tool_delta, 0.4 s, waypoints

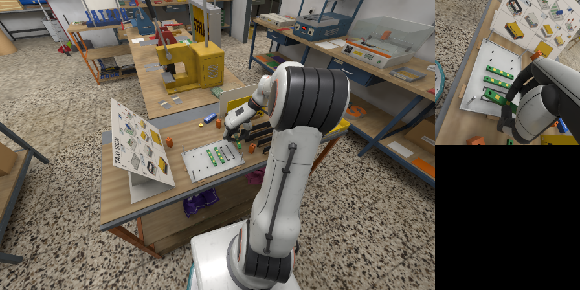R 98 608 569, 9 100 2, -99 9 -11, 2, tips 25 51 154, 26 83 156, 9 64 89, -14 61 79, -31 59 72. Base. Head -17 48. Camera 712, 0 75 66, 100 0 0

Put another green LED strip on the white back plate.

R537657497504499471498t501505498i501495498m500500500r500500500l501500500 B500500500
